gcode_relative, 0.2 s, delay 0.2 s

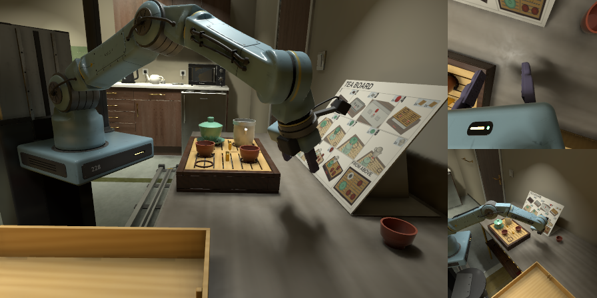R 792 -22 924, 28 42 -86, 82 -57 -1, 67. Base. Camera 855 -548 1098, -42 86 -28, 89 45 3

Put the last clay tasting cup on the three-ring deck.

G91 G1 X20.4 Y-7.2 Z-1.2 A2.9 B-2.6 C-8.6 S66.9
